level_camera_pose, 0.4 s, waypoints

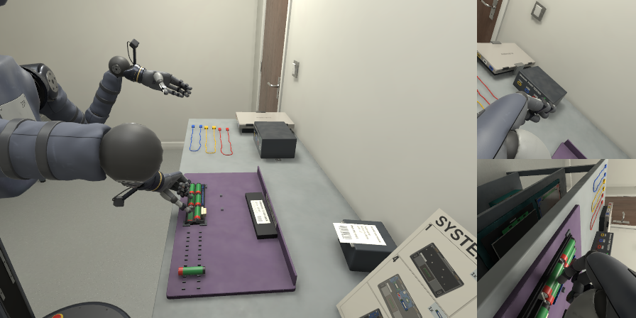R -140 522 734, 72 69 0, -10 11 99, 46, tips 15 5 124, 12 88 125, 6 43 74, -10 40 66, -21 39 60. L -214 238 1030, 74 41 -53, -56 -7 -83, 96, tips 15 12 123, 21 -106 124, 4 -106 125, -13 -107 122, -28 -104 102. Camera 566, 2 44 90, 100 -4 0
R465631433572569500490511599046t500500500i500500500m500500500r500500500l500500500 L447560508574541447444493417096t500500500i500500500m500500500r500500500l500500500

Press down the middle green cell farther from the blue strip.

R465629433571570497491514599051t500498500i509506501
